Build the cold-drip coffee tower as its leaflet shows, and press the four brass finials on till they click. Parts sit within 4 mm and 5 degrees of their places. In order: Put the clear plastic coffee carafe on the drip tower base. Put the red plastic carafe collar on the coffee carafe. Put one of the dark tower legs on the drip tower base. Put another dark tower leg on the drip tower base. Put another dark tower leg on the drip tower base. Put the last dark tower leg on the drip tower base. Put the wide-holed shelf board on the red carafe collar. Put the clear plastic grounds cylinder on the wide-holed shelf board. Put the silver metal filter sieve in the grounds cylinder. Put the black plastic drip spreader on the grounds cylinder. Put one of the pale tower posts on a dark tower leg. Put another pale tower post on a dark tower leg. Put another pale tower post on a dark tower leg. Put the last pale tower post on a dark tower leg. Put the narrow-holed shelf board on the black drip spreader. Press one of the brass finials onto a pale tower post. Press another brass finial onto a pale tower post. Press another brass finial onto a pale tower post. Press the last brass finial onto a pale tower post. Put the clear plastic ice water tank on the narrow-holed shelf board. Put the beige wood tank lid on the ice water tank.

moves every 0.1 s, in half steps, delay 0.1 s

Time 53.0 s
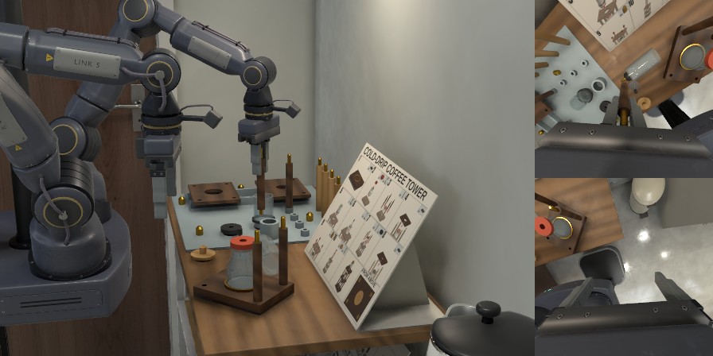C516 R453609575500600500498500400110e377536566 L492628690501600501447501415018e425538716

L457512398498502500500
L457518400498504500500
L459526404
L465538420
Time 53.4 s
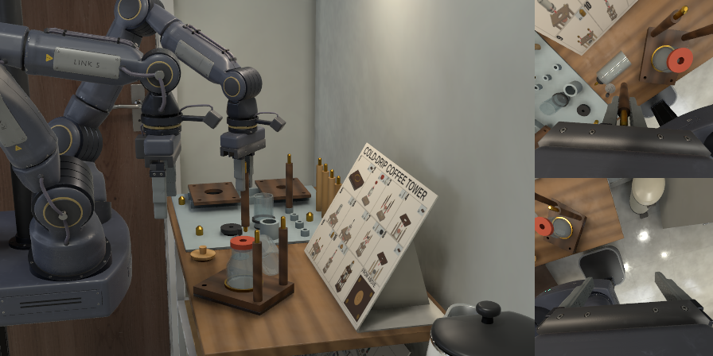C516 R453609574500600500498500400110e377536566 L483631668501600500446501416018e425537707

L473546438500502500500
L482548462
L492542484
L496528498
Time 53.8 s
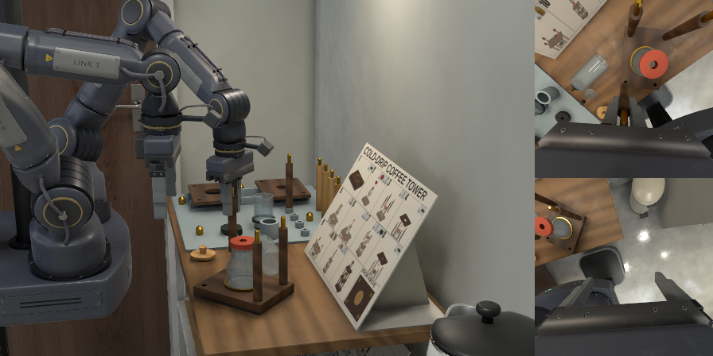C516 R453609574500600500498500400110e377536566 L478641654500600501444501417018e430539699

L498512502
L498506502
hold
L498500502
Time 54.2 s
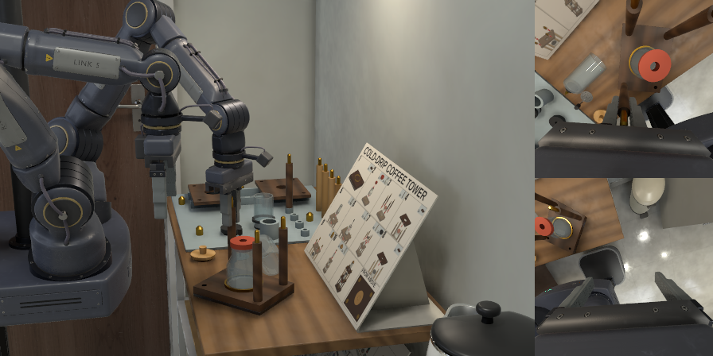C516 R453609574500600500498500400110e377536566 L477645653500600501445501417018e432540697

hold
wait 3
L496500504498500500500
L494502506
L494504504
